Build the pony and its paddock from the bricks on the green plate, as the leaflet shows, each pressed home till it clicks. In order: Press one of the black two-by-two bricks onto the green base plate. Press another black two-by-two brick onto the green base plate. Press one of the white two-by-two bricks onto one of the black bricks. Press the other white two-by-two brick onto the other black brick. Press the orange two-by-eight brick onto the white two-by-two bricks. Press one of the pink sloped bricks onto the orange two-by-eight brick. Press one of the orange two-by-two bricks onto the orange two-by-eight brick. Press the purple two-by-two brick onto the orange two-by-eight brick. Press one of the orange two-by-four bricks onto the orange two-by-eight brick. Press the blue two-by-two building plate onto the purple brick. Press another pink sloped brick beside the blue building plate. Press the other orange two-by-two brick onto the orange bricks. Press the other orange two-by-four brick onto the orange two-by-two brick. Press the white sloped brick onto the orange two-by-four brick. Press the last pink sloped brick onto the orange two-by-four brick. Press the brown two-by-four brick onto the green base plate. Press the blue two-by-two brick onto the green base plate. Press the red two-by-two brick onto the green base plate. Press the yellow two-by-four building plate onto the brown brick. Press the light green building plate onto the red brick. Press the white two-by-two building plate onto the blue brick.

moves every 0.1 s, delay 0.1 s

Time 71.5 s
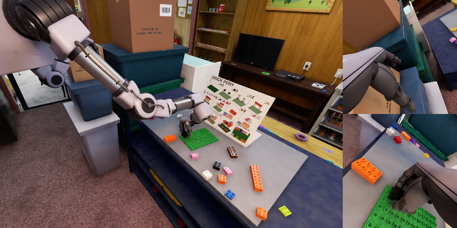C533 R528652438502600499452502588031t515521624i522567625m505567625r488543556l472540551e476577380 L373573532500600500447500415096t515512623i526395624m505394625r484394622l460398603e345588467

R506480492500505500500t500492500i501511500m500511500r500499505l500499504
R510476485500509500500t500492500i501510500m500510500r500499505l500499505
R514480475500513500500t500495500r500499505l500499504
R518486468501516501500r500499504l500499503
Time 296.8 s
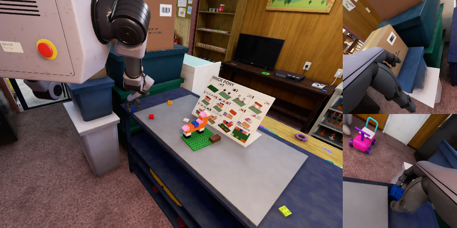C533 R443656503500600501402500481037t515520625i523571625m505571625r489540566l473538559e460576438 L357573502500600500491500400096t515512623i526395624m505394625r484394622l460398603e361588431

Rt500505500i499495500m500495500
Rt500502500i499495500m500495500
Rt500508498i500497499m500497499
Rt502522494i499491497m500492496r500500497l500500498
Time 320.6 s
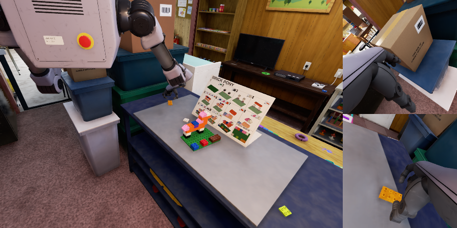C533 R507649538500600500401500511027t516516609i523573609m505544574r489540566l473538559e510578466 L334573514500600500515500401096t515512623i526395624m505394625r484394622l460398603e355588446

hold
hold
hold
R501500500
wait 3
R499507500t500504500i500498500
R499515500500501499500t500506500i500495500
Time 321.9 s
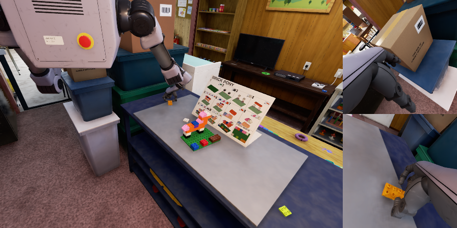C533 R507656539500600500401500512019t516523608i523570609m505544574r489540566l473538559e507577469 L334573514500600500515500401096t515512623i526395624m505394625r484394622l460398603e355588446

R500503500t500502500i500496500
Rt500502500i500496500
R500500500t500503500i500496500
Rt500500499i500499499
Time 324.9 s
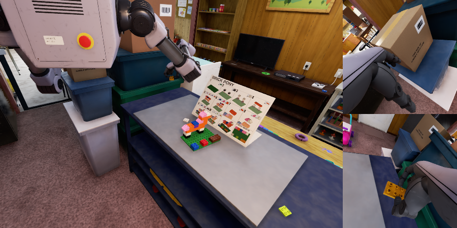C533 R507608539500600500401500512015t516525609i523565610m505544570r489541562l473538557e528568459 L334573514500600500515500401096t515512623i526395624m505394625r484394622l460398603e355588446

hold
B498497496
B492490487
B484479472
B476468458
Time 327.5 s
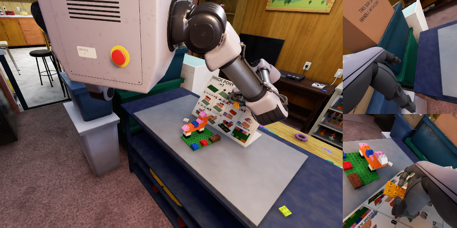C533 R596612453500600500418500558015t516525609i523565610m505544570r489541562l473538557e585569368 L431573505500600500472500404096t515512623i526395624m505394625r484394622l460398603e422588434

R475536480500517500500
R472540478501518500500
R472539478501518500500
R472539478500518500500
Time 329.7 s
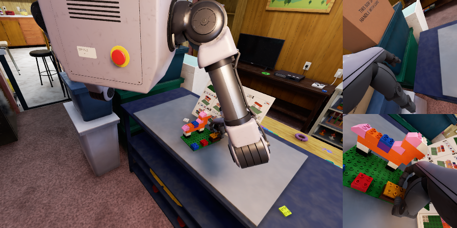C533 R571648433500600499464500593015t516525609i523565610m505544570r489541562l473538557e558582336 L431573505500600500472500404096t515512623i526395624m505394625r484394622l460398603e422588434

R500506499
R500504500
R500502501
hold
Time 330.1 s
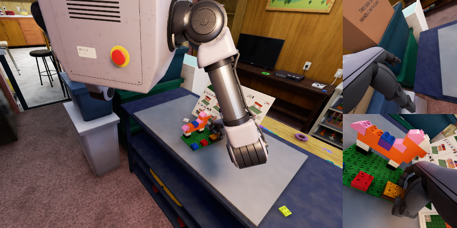C533 R571650433500600500465500594015t516525609i523565610m505544570r489541562l473538557e556583336 L431573505500600500472500404096t515512623i526395624m505394625r484394622l460398603e422588434

R499501501
R498501499
R499501498
R501501498
R502501500
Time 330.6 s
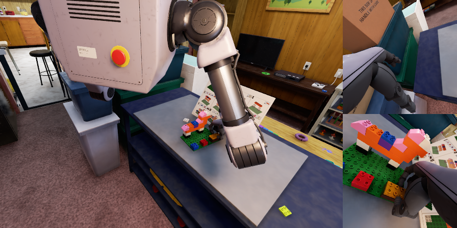C533 R571650433500600500465500594015t515525609i523565610m505544570r489541562l473538557e556583336 L431573505500600500472500404096t515512623i526395624m505394625r484394622l460398603e422588434

R502502501
R500502501
hold
R499502500
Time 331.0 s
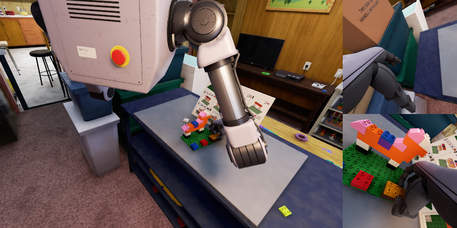C533 R571651433500600500465500594015t516525609i523565609m505544570r489541562l473538557e556583336 L431573505500600500472500404096t515512623i526395624m505394625r484394622l460398603e422588434

R499503499
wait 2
Rt501504499i500495498
R499504499
R499506498
R498508498
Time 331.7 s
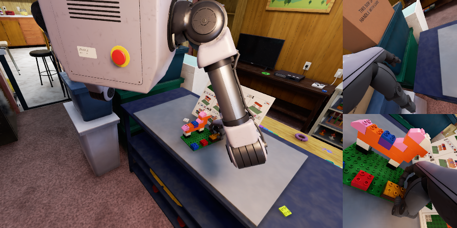C533 R571651433500600500465500594015t516525608i523565609m505544570r489541562l473538557e556583336 L431573505500600500472500404096t515512623i526395624m505394625r484394622l460398603e422588434

R498509497
R498511497
R498512497
R498510498
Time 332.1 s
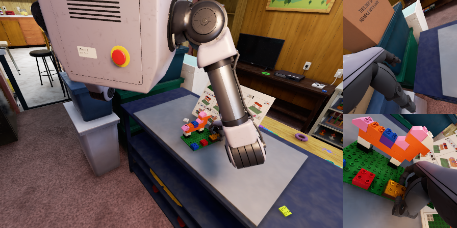C533 R571652432500600501465500594014t516525607i523566609m505544570r489541562l473538557e555584336 L431573505500600500472500404096t515512623i526395624m505394625r484394622l460398603e422588434

hold
R498507497t500505500
hold
Rt501507498m500500499l500500499
Rt501506498i500496501
R499503498t501502499i500498500m500499500l500499500
R499501500500500500500t500499500i500500501m500500501l500500501
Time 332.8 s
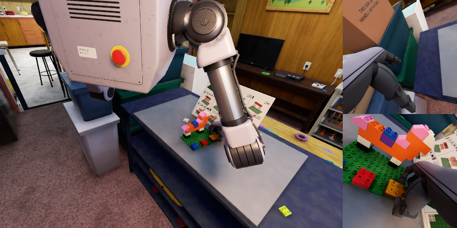C533 R571653432500600501465499594015t515525608i523565607m505544570r489541562l473538556e555584337 L431573505500600500472500404096t515512623i526395624m505394625r484394622l460398603e422588434

R499500500i500501500
Rt500498500
R500501500i500501500
R500499500t500496500i500502500
R500490500i500503500
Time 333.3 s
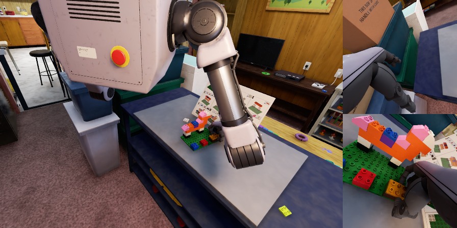C533 R571653432500600501465499594018t515522608i523567607m505544571r489541562l473538557e555584336 L431573505500600500472500404096t515512623i526395624m505394625r484394622l460398603e422588434

R500482500499500499500t500498500
R500486500i500502501m500500502r500499502l500500501
Rt500501500i500502502m500500503r500499503l500499502
hold
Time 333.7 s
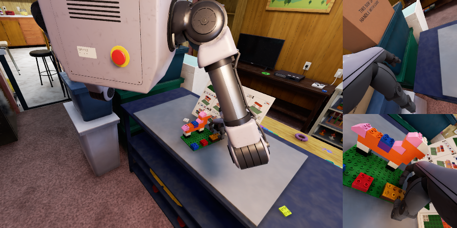C533 R571648432501600500465500594023t515519609i523570608m505544571r489541563l473538557e557582335 L431573505500600500472500404096t515512623i526395624m505394625r484394622l460398603e422588434

hold
R501500501500500501500t501503500i500499501m500500501r500500501l500500501
Rt501506500i500495500
hold
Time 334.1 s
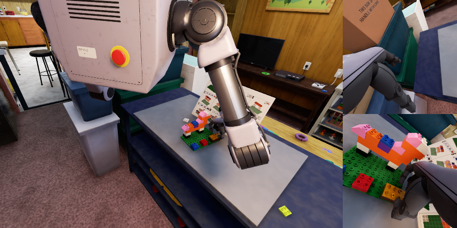C533 R571648432500600500465500594022t515521609i523571610m505544574r489540565l473537559e557582335 L431573505500600500472500404096t515512623i526395624m505394625r484394622l460398603e422588434

R500501500500499500500t500503500i500495500
Ri500495500
Rt500501500i500495500
Rt500502500i500495500
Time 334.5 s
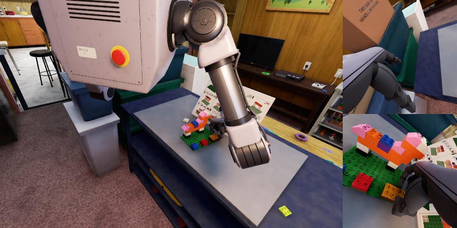C533 R571648432500600500464500593013t516526609i523565610m505544574r489540566l473538560e558582336 L431573505500600500472500404096t515512623i526395624m505394625r484394622l460398603e422588434

Rt500503500i500495500
R500501500t500504500i500495500
Rt500504500i500495500
R500502500t500504500i500495500
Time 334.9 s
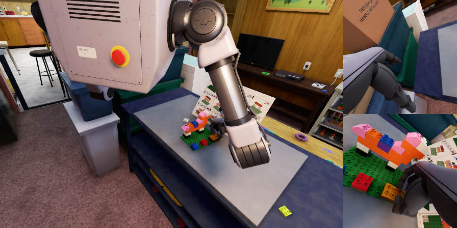C533 R571648432500600500464500593007t516529609i522558610m505544574r489540566l473538560e558582336 L431573505500600500472500404096t515512623i526395624m505394625r484394622l460398603e422588434

Rt500504500i500495500
R500502500t500504500i500495500
R500504500t500504500i500496500
R500506499t500505500
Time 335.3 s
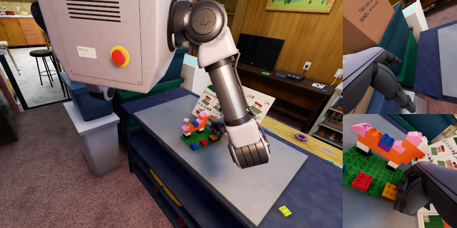C533 R571649432500600500464500593000t516534609i521552610m505544574r489540566l473538560e557582336 L431573505500600500472500404096t515512623i526395624m505394625r484394622l460398603e422588434

R499507497t500505499
R499510495t500505499
R499512495t500505500
R499513494
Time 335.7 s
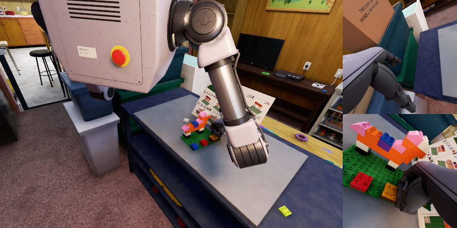C533 R571650433500600501464499593000t516539608i521550608m505544574r489540566l473538560e556583336 L431573505500600500472500404096t515512623i526395624m505394625r484394622l460398603e422588434

R498514494
R498514494
hold
hold
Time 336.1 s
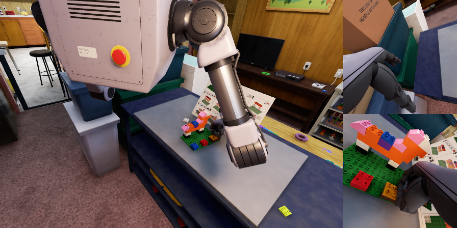C533 R571650433500600501464499593000t516541607i521550608m505544574r489540566l473538560e556583336 L431573505500600500472500404096t515512623i526395624m505394625r484394622l460398603e422588434

R499502497t499494502i501508502
R500493499500500500500t499489502i501513502
R501490500501499500500t499483501i501515501
R503491498501498500500t500487501i501511500
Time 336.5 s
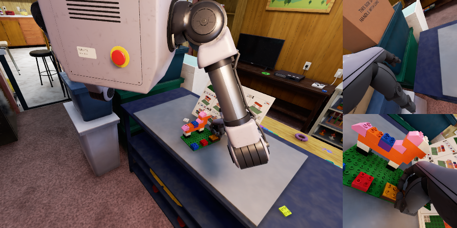C533 R571649432500600501464499593003t515534609i522560610m505544574r489540566l473538560e557582336 L431573505500600500472500404096t515512623i526395624m505394625r484394622l460398603e422589434

R507492487500494500500t500490500i501509500
R511492475500490500500t500492500i501509500
R516496465500486500500t500493501
R518501459500483500500t500496500
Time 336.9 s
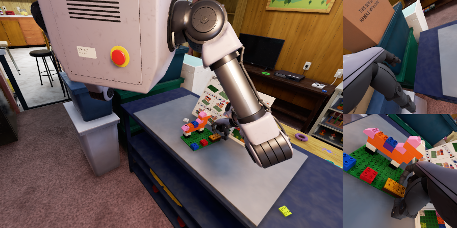C533 R574645426500600501455499589023t515520609i523573610m505544574r489540566l473538560e566575331 L431573505500600500472500404096t515512623i526395624m505394625r484394622l460398603e422588434

R520504456499482501500
R520504456499482501500t500500499
R520504456500482500500
R519504456500482500500
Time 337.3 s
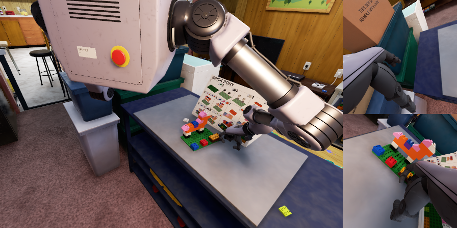C533 R583647407500600501433499574027t515517609i523575610m505544574r489540566l473538560e584554327 L431573505500600500472500404096t515512623i526395624m505394625r484394622l460398603e422588434

R519504456499482501500
R519504456499482501500
R519504456500482500500
R519504456500482500500
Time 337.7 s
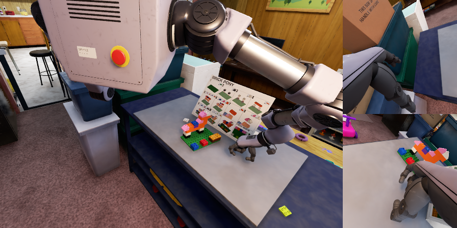C533 R592648389500600500416499555027t515517608i523575610m505544574r489540566l473538560e593540330 L431573505500600500472500404096t515512623i526395624m505394625r484394622l460398603e422588434

R519504456499482500500
R518504457499482500500
R518504456499481500500
R519504455499481500500
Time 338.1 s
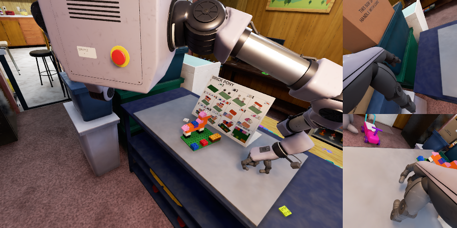C533 R600650371500600501405500531027t515517608i523575610m505544574r489540566l473538560e594537330 L431573505500600500472500404096t515512623i526395624m505394625r484394622l460398603e422588434

R519504456499482500500
R519504456499482500500
R519504456499482500500
R518505457499482500500
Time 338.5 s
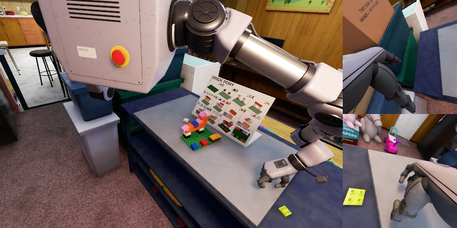C533 R609651352499600500400499505027t515517608i523575610m505544574r489540566l473538560e593539329 L431573505500600500472500404096t515512623i526395624m505394625r484394622l460398603e422588434

R516504463500485500500
R513503470500488499500
R509502479499491499500
R506502487499494499500
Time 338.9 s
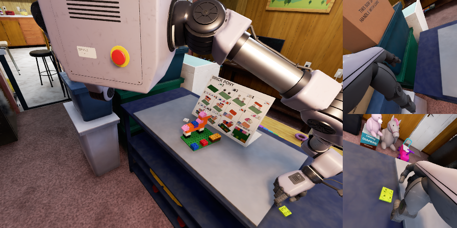C533 R615653337500600500401500484027t515517608i523575610m505544574r489540566l473538560e590544328 L431573505500600500472500404096t515512623i526395624m505394625r484394622l460398603e422588434

R503501494
hold
hold
hold
R500507501t500503500i500498500
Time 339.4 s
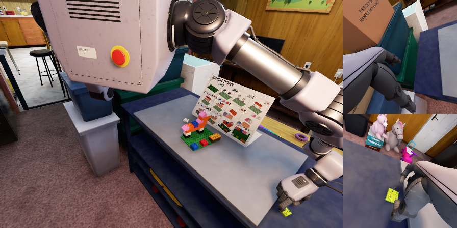C533 R617653335500600500402500480027t515517608i523575610m505544574r489540566l473538560e590545328 L431573505500600500472500404096t515512623i526395624m505394625r484394622l460398603e422588434

R500514502t500507500i499495500
R499517502500500501500t500506500
R500515501i499495500
R500511501i499495500
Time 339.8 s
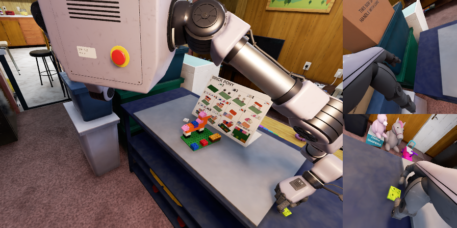C533 R617658335500600500402500481019t515523609i523571610m505544574r489540566l473538560e587552329 L431573505500600500472500404096t515512623i526395624m505394625r484394622l460398603e422588434

R499506500t500501500i499495500
R500502500t500502500i499495500
Rt500503500i499495500
Rt500500499i500499499
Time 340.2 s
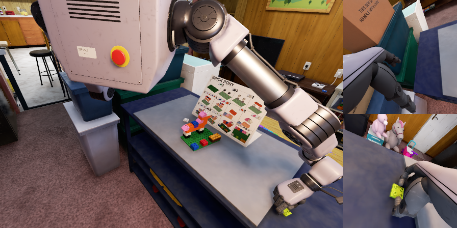C533 R616661336499600500402499480015t515524609i523565610m505544574r489540566l473538560e585556331 L431573505500600500472500404096t515512623i526395624m505394625r484394622l460398603e422588434

R500501500i500499499m500500498r500500498l500500499
Rm500500497l500500498
Rt501502500i500498500r500500498
Rm500500498r500500498l500500498
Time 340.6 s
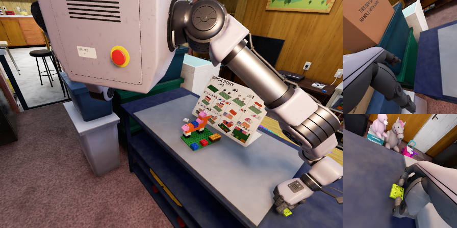C533 R617661336500600500402499480015t515524608i523565609m505544572r489540564l473538559e585557332 L431573505500600500472500404096t515512623i526395624m505394625r484394622l460398603e422588434

hold
hold
R500500500
R500498500
R499494502500501500500
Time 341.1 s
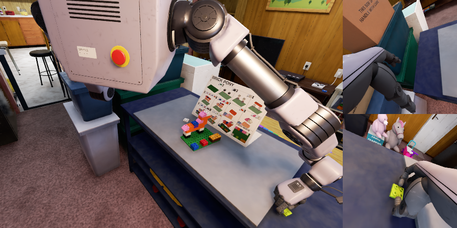C533 R617661336500600500402499480015t516524609i523565610m505544571r489540563l473538557e585556331 L431573505500600500472500404096t515512623i526395624m505394625r484394622l460398603e422588434

R496492506500502500500
R490492515500506500500
R483493524500511500500
R478493531500515500500
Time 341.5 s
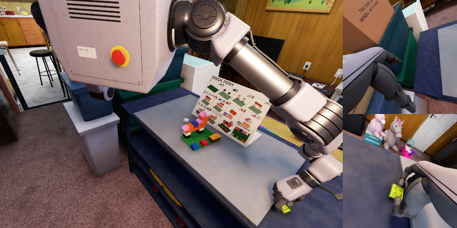C533 R614658339500600500401500485015t516524609i522565610m505544571r489540563l473538557e587551329 L431573505500600500472500404096t515512623i526395624m505394625r484394622l460398603e422588434

R474494537501517500500
R472495540501518500500t500502499i500497499r500501500
R473494540501518500500
R474494538501518501500t499501500i500499500m500500504r500500504l500500503
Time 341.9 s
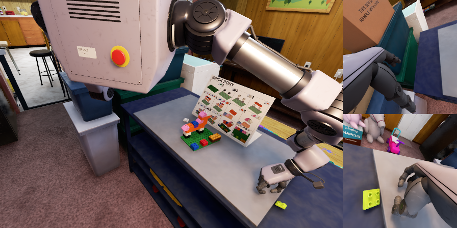C533 R604655353500600499400500508012t516526608i522562609m505544571r489540562l473538557e590543327 L431573505500600500472500404096t515512623i526395624m505394625r484394622l460398603e422588434

R484497524501511501500t499504501i499497501
R494499510t500505501i500496501
R500500501500501500500t500505500i500495500
Rt500504500i499494500
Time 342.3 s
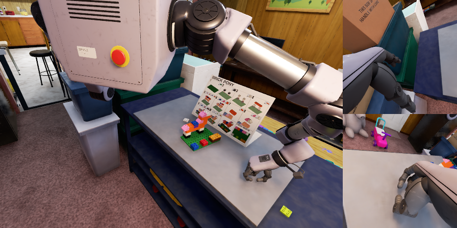C533 R596654364500600500403500524007t515530609i522559610m505544574r489540566l473538559e592539327 L431573505500600500472500404096t515512623i526395624m505394625r484394622l460398603e422588434

Rt500504500i500495500
R500500500i500495500
Rt500504499i500496499
Ri500499500
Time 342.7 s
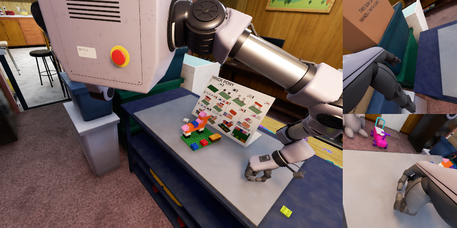C533 R596654363500600500403500525000t516534609i521552610m505544574r489540566l473538560e592539327 L431573505500600500472500404096t515512623i526395624m505394625r484394622l460398603e422588434

R501500498500499500500t500498500i501508500
R503500495500497500500t500494500i501512500
R506500491500493500500t500490500i501513500
R509500487500490500500t500489500i501512500
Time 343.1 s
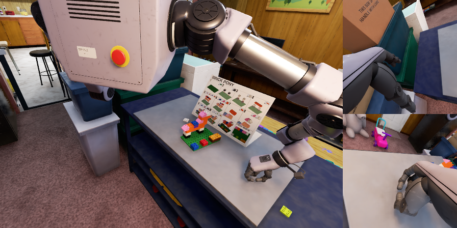C533 R597654363500600500403500523002t516534608i522558610m505544574r489540566l473538560e592539327 L431573505500600500472500404096t515512623i526395624m505394625r484394622l460398603e422588434

R512500483500487500500t500490501i501511500
R515500479500485500500t500491501i501510500
R516500477500483500500t500493501
R516499476500482500500t500496499
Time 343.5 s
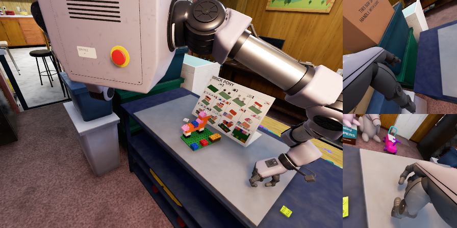C533 R602654356500600500400500505022t516521609i523573610m505544574r489540566l473538560e591541327 L431573505500600500472500404096t515512623i526395624m505394625r484394622l460398603e422588434

R517499477499482500500
R517500477499483500500
R516500477500483499500
R516500476500483499500
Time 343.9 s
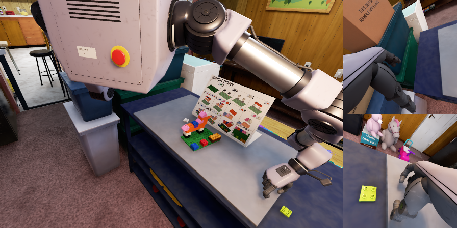C533 R609653346499600500402499479027t516517608i524576610m505544574r489540566l473538560e590544327 L431573505500600500472500404096t515512623i526395624m505394625r484394622l460398603e422588434

R515500478500484500500
R512500483500487500500
R509500487499490499500
R506500491499494499500
